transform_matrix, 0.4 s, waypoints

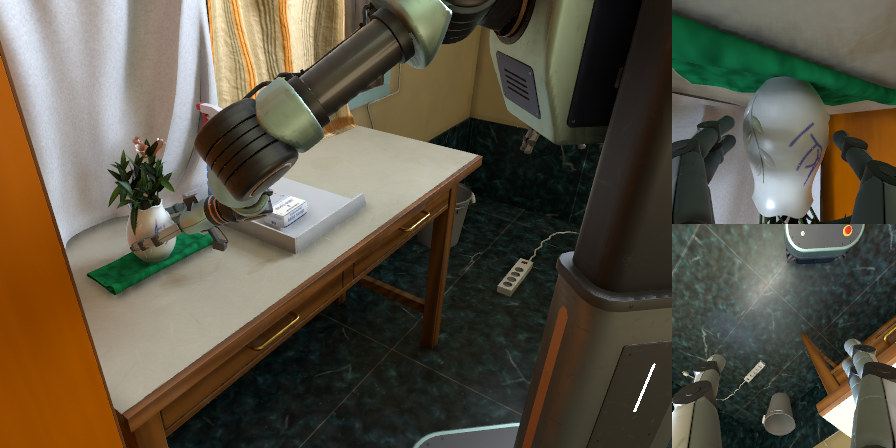R 544 -237 119, 0 0 -100, 0 100 0, 126, tips 0 -75 146, 12 74 147, -12 74 147. L 330 712 68, 36 83 -42, -92 40 -1, 108, tips 0 63 145, 12 -62 147, -12 -62 147. Camera -599 475 588, 86 -12 -50, -13 -99 0
right matrix: -1.000 -0.001 -0.002 0.544 -0.001 1.000 -0.003 -0.237 0.002 -0.003 -1.000 0.119; gripper: 0.126; thumb: 0.000 -0.075 0.146; index: 0.012 0.074 0.147; middle: -0.012 0.074 0.147
left matrix: -0.163 -0.918 0.362 0.330 -0.389 0.397 0.831 0.712 -0.907 -0.005 -0.422 0.068; gripper: 0.108; thumb: 0.000 0.063 0.145; index: 0.012 -0.062 0.147; middle: -0.012 -0.062 0.147

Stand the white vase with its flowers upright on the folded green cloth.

right matrix: -1.000 -0.001 -0.001 0.544 -0.001 1.000 -0.001 -0.237 0.001 -0.001 -1.000 0.119
left matrix: -0.163 -0.918 0.362 0.302 -0.388 0.397 0.832 0.649 -0.907 -0.005 -0.421 0.106; index: 0.012 -0.062 0.146
